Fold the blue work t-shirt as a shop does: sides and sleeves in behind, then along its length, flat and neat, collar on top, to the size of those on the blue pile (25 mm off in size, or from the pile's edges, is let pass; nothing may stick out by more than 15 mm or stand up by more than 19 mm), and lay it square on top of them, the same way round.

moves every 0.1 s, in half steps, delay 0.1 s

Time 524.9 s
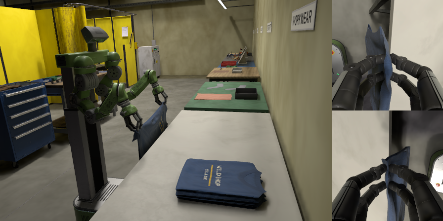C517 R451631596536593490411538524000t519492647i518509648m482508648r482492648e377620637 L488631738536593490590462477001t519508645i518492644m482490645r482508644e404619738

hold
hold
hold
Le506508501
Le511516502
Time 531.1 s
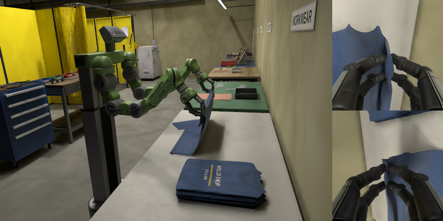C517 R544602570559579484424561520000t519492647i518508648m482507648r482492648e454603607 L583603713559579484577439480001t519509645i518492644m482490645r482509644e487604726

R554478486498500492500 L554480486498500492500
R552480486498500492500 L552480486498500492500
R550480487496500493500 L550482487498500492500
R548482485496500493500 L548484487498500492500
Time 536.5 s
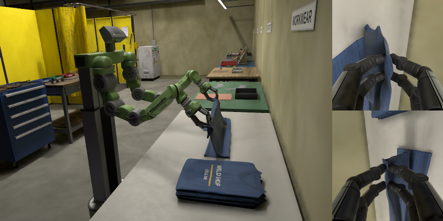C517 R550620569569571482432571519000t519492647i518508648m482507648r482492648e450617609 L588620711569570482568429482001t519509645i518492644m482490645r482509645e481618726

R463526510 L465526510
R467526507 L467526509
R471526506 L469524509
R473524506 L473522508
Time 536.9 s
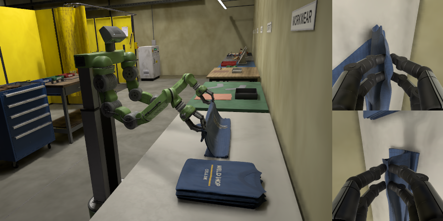C517 R543625571569571482432571519000t519492647i518508648m482507648r482492648e443623612 L581626713569570482568429482001t519509645i518492644m482490645r482509645e474624727

R475522508 L477522507
R479518507 L481518506
R482516504 L483516506
R486512503 L484512503
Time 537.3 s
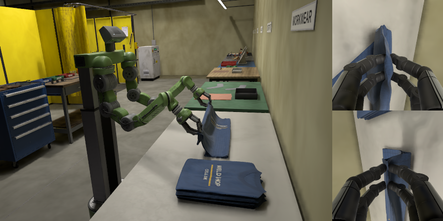C517 R538630572569571482432571519000t519492647i518508648m482507648r482492648e438627614 L576631715569570482568429482001t519509645i518492644m482490645r482509645e468628728

R488510503 L486512503
R492506502 L492506502
R494504501 L494504501
hold
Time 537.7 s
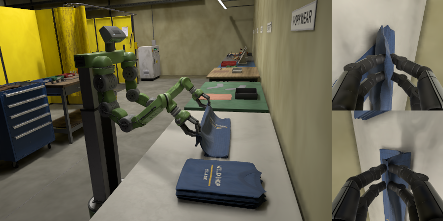C517 R537632573568571482432571519000t519492647i518508648m482507648r482492648e436628615 L574633715569570482568429482001t519509645i518492644m482490645r482509645e466629728

hold
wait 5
R496502501 L495500503
R492504502 L491502504
R484508503 L484506503500502502500
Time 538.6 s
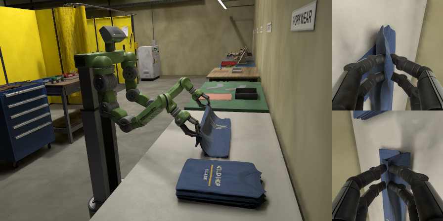C517 R536633573568571482432571519000t519492647i518508648m482507648r482492648e435629615 L574633715568571482568429482001t519509645i518492644m482490645r482509645e465630728

R479510505498500500500 L480510504
R473516508498500502500 L473514508
R471522508501500504500 L469518509502500502500
R467526507501500504500 L465524508503500503500
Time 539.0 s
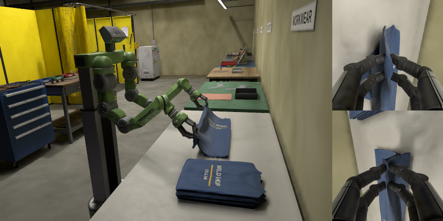C517 R532636574568571482431570518000t519492647i518508648m482507648r482492648e432631617 L569636717568571481569430481001t519509645i518492644m482490645r482509645e462631728

R463528508501500504500 L463526508501500504500
R461530509501500506500 L463530510501500506500
R461532511501500506500 L464532512501500506500
R463534510502500508500 L464532512502500508500
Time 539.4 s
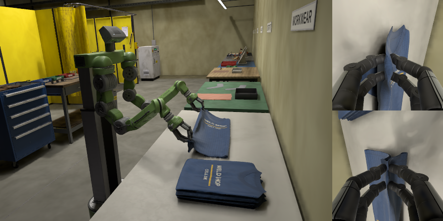C517 R524642576565574482429567519000t519492647i518508648m482507648r482492648e426634620 L562642718565574482571433480001t519509645i518492644m482490645r482509645e455634729

R465534510502500510500 L463534510502500510500
R467530507502500510500 L465530510504500509500
R467526507502500510500 L467528509504500509500
R469524509504500507500 L471524508502500510500
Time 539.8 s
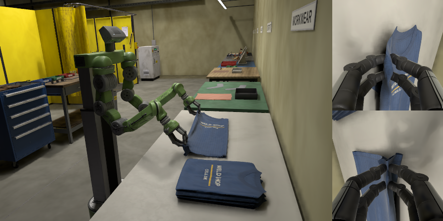C517 R517650578560578483424562520000t519492647i518508648m482507648r482492648e421636622 L555649721560578484575438479001t519509645i518492644m482490645r482509645e449636729

R473520508502500508500 L475520506502500508500
R477518505502500508500 L477516507504500507500
R482512504502500508500 L480512504501500506500
R486508503 L486506503501500504500
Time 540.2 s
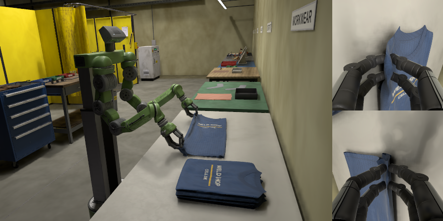C517 R512654579556582485421558521000t519492647i518508648m482507648r482492648e417637624 L549654722556582485579443478001t519509645i518492644m482490645r482509645e446637729

R492504502501500504500 L492504502501502504500
hold
R498498500
L498498502
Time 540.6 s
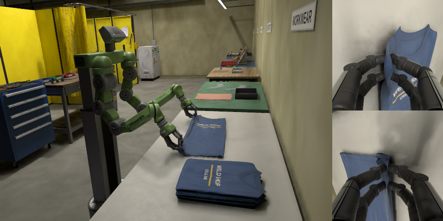C517 R511655579554583485420556521000t519492647i518508648m482507648r482492648e417636624 L548655722554583485580444478001t519509645i518492644m482490645r482509645e445637729

hold
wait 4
R498496500 L498496500
R496492501500500498500 L496492501500498498500
R494488501 L494486501
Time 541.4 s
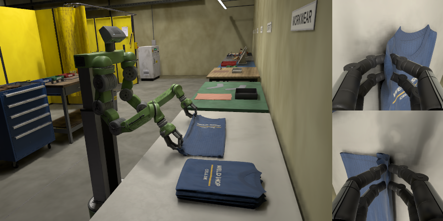C517 R511655579554583485420556521000t519492647i518508648m482507648r482492648e417636624 L548654722554583485580444478001t519509645i518492644m482490645r482509645e446637729

R492484502500500498500 L492482500500500498500
R490480502 L490478500500500498500
R488480503502498498500 L488480501
R484484503 L486484503
